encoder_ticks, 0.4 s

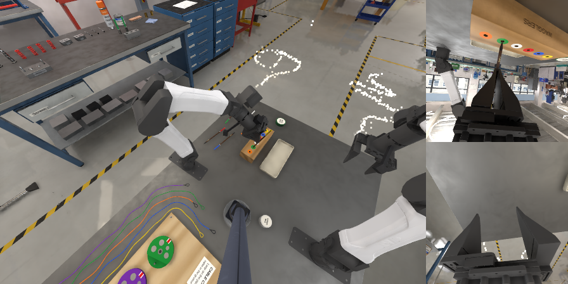R joints -1 26 74 82 88 2, 398 -295 115, -3 4 -100, 4 100 4, 75. L joints 29 -16 133 22 52 -37, 294 77 107, 16 -78 -60, 98 18 2, 5. Camera -103 40 632, 45 31 -84, 57 -82 0
2042,2347,2888,2976,3046,2065,75,2376,1865,3564,2299,2645,1629,5

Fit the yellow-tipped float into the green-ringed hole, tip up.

2042,2347,2888,2976,3046,2065,75,2367,1861,3597,2258,2632,1632,0
